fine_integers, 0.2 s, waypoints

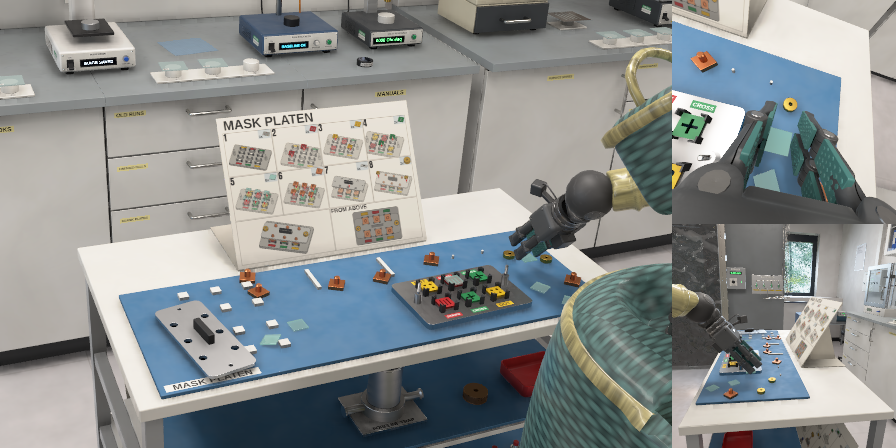R 707 -352 77, 64 -5 -76, -8 -100 0, 29. Camera -551 823 963, 77 -45 -46, -48 -88 6
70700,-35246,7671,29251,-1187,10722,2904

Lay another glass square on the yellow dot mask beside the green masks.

68954,-31350,10733,29290,-1063,10733,2046
